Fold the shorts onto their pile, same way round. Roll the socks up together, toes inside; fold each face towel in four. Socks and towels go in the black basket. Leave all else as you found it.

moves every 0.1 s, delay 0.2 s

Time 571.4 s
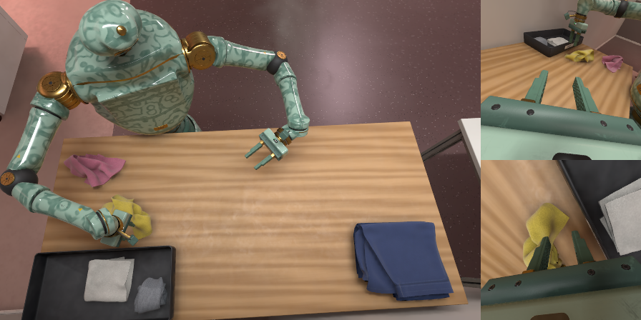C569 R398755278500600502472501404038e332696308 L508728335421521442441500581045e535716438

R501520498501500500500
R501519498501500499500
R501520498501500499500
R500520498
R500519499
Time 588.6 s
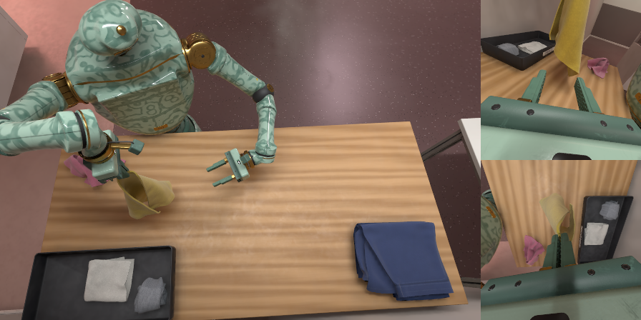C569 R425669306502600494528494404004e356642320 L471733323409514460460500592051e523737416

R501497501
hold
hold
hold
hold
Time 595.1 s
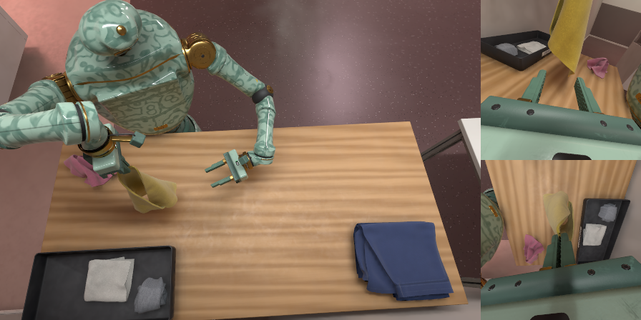C569 R426666308502600494531493405004e359639323 L470733322409514461461500592051e522738415

hold
hold
hold
hold
hold
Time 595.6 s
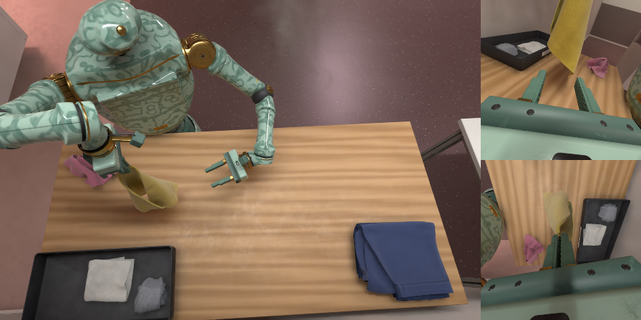C569 R426666308502600494531493405004e359639323 L470733322409514461461500592051e522738415

hold
hold
hold
hold
hold
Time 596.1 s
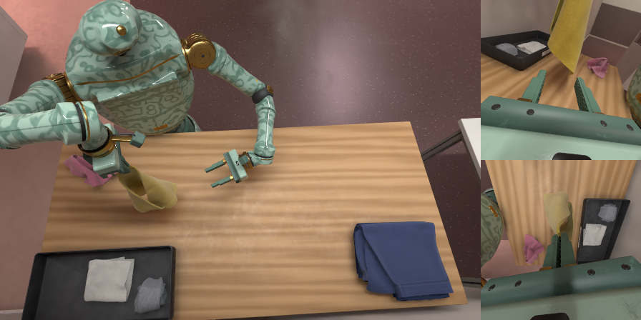C569 R426666308502600494531493405004e359639323 L470733322409514461461500592051e522738415

hold
hold
hold
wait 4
R499499501499497502500
R499499500497494505500
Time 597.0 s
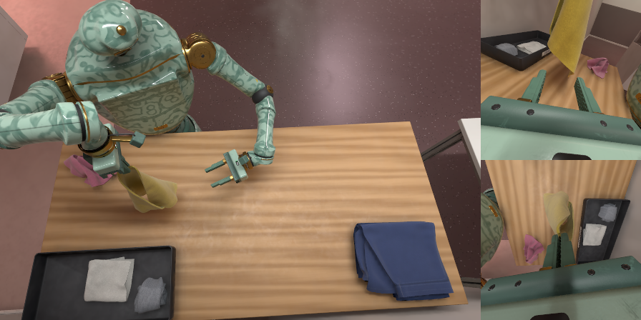C569 R426666308502600494531493405004e359639323 L470733322409514461461500592051e522738415

R499499500496491507500
R499499500495489509500
R498499500495488509500
R498499500495488510500e509493509
R498499500494488510500
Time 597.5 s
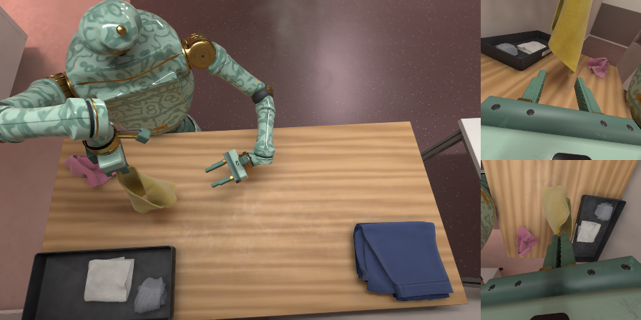C569 R426666307494599488542492410004e362635326 L470733322409514461461500592051e522738415

R498499499494488510500
R498498499495488510500
R498498500495488510500
R499498499495488509500
R499498499495488509500
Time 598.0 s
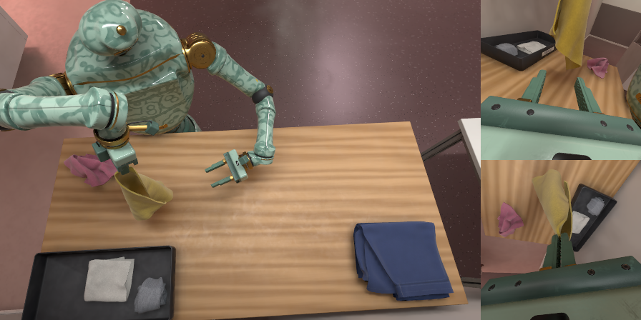C569 R425666307480595476562493422004e366631332 L470733322409514461461500592051e522738415

R498498499495488510500
R499499499495488509500
R500498499495487506500
R500498499495486503500
R500499499496485501500
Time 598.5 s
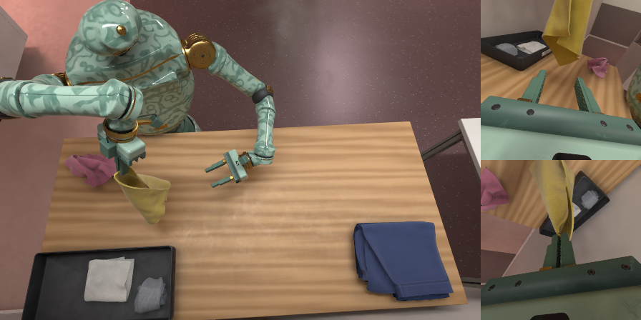C569 R424665306471589463577499436004e369628337 L470733322409514461461500592051e522738415

R501499499496485501500
R502499499496485501500
R502499499496484501500
R501499499496484500500
R500499499496484500500
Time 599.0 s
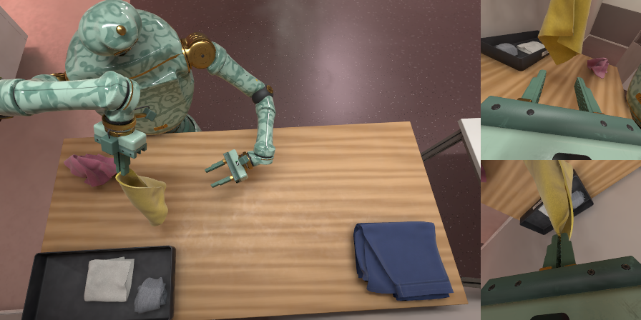C569 R425665305479584449591498459004e363627336 L470733322409514461461500592051e522738415

R500500499496485501500e485506491
R501500500496485501500
R501499499496485501500
R500499500496485501500
R500500500496484500500
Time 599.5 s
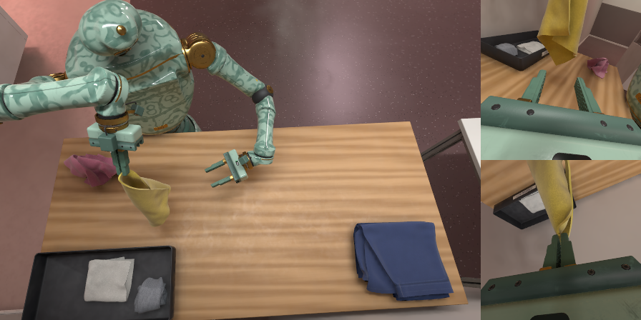C569 R425665304496579439599497490004e356629332 L470733322409514461461500592051e522738415

R501500500496484500500
R501500500496484501500
R501499501496485501500
R500499501497488500500
R500500500498492500500
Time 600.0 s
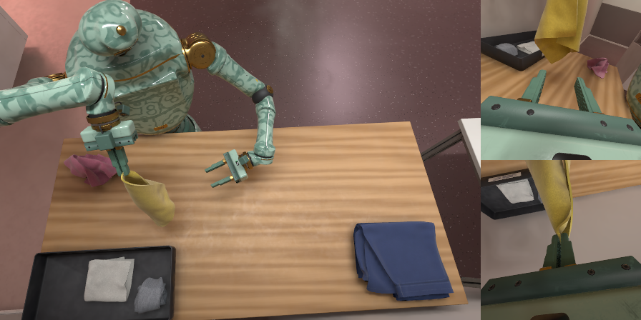C569 R426665304513574434598499519004e347632328 L470733322409514461461500592051e522738415

R500500500499496500500
hold
hold
hold
hold
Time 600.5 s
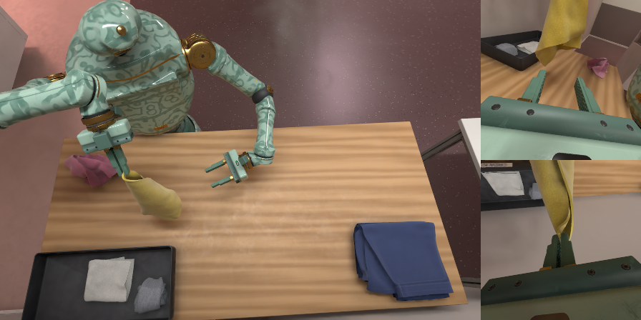C569 R426665304522572434595500531004e343634327 L470733322409514461461500592051e522738415

hold
hold
hold
hold
hold
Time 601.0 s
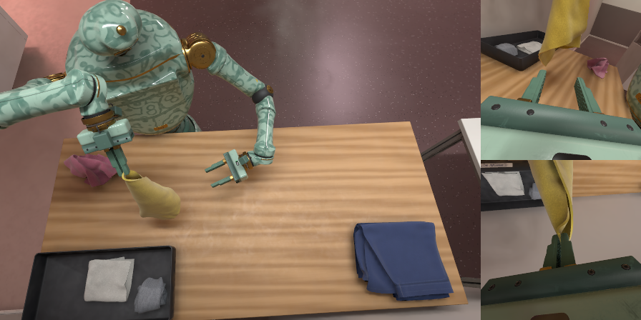C569 R426665304522572434595500531004e343634327 L470733322409514461461500592051e522738415

hold
hold
hold
hold
hold
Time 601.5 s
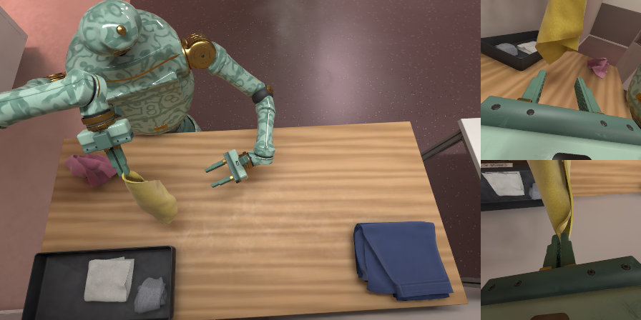C569 R426665304522572434595500531004e343634327 L470733322409514461461500592051e522738415

hold
hold
hold
hold
hold
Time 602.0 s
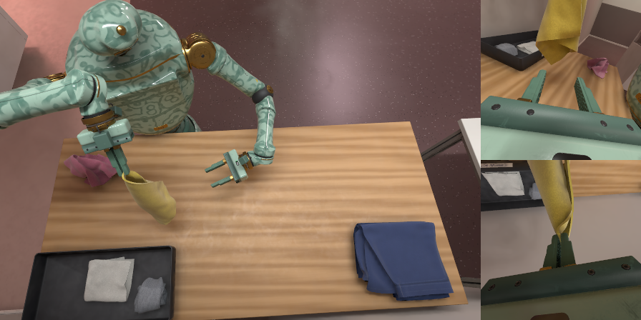C569 R426665304522572434595500531004e343634327 L470733322409514461461500592051e522738415

hold
hold
hold
hold
hold
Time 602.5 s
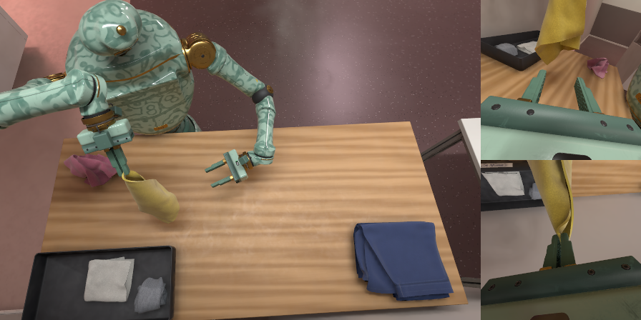C569 R426665304522572434595500531004e343634327 L470733322409514461461500592051e522738415

hold
hold
hold
hold
hold
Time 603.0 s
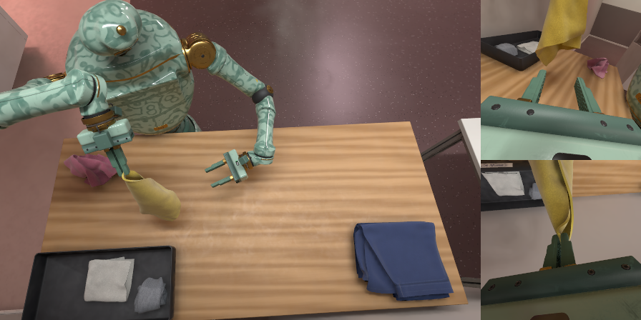C569 R426665304522572434595500531004e343634327 L470733322409514461461500592051e522738415

hold
hold
hold
hold
hold
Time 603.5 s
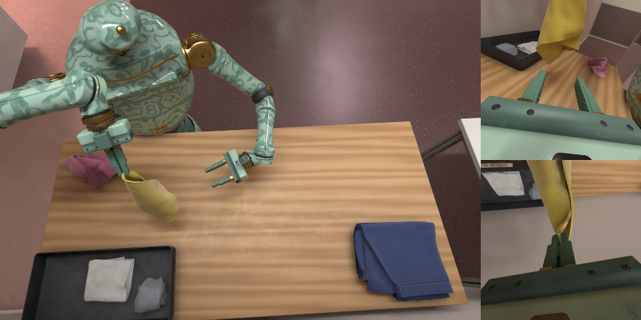C569 R426665304522572434595500531004e343634327 L470733322409514461461500592051e522738415

hold
hold
hold
hold
hold
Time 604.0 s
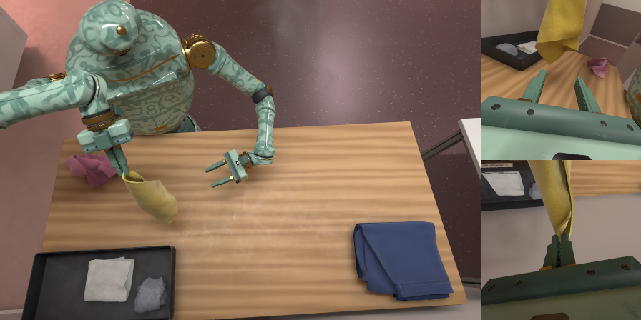C569 R426665304522572434595500531004e343634327 L470733322409514461461500592051e522738415

hold
hold
hold
hold
hold
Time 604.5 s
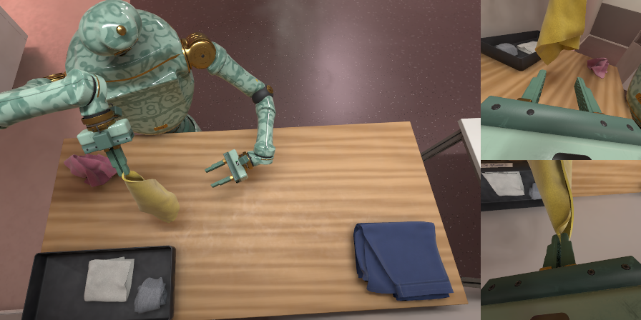C569 R426665304522572434595500531004e343634327 L470733322409514461461500592051e522738415

R499499501500499500500
R500499501502498498500
R500500501505497495500
R500500501508496492500
R500500501510495490500
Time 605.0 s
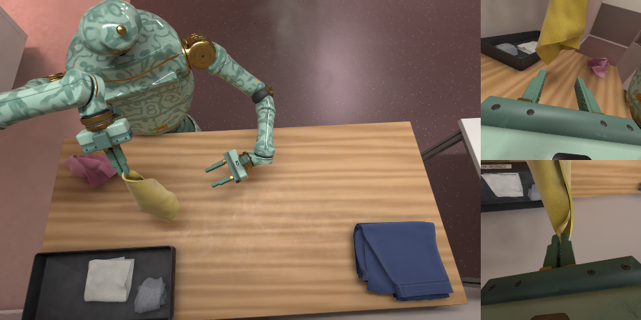C569 R426665304524573436595497532004e342635326 L470733322409514461461500592051e522738415

R500500501510494490500
R500500502511494489500
R500499502511495489500
R500499502511495489500
R501499502511494489500
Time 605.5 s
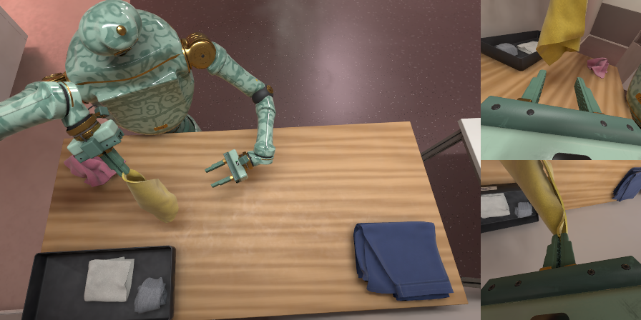C569 R426665305543578453589474538003e335644321 L470733322409514461461500592051e522738415

R501499502511494489500
R500499502511494490500
R500499502511495490500
R500499502512495491500
R500500502512494491500
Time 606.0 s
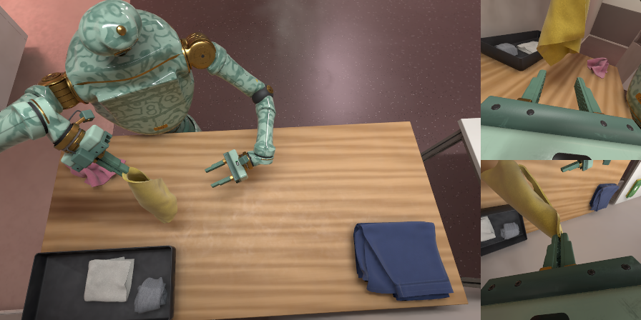C569 R427665305561575474578450539003e329655316 L470733322409515461461500592051e522738415

R500500502512494491500
R499500501512494492500
R499500501512494492500
R500500502513494491500
R500500502513494491500
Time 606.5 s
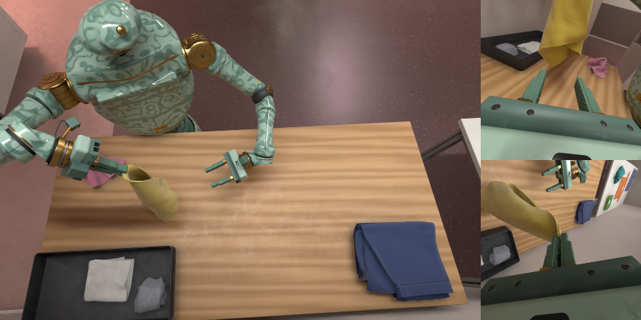C569 R427665306573568497565431533003e325665313 L470733322409515461461500592051e522738415

R499499501513494492500
R499500501512494492500
R500500501512495492500
R500500501510496493500
R500499501507497495500
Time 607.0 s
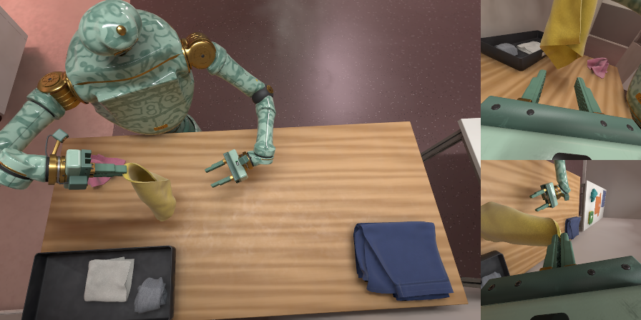C569 R426665306582554520550416521003e324675311 L470733322409515461461500592051e522738415

R499499501
hold
hold
R500500501501500500500
hold
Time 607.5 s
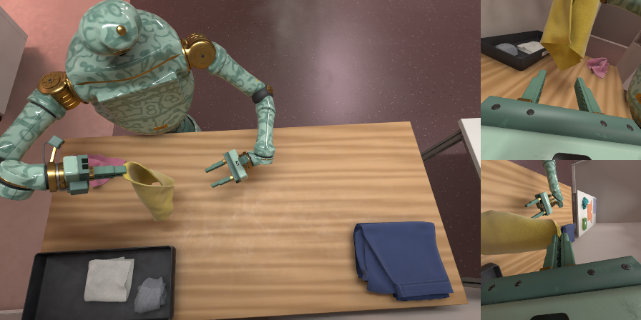C569 R426665306584547527545412515003e323680311 L470733322409514461461500592051e522738415

hold
hold
hold
hold
hold
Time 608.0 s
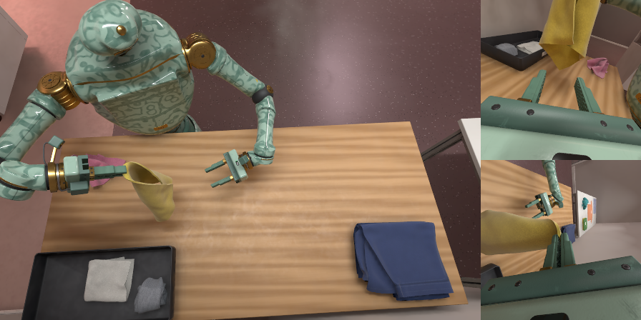C569 R426665306584547528545412514003e324680311 L470733322409514461461500592051e522738415

hold
hold
hold
R500499500500501499500
R500499500500503499500
R500499501500507499500
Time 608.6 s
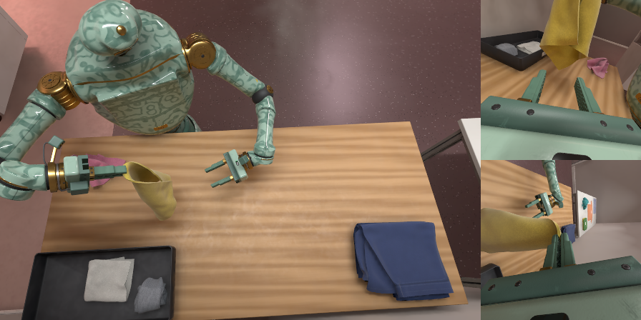C569 R426665306584547528545412514003e324680311 L470733322409514461461500592051e522738415

R500499500500511500500
R500499500500513500500
R501499500500514499500
R501499500500514499500
R501499500500515500500
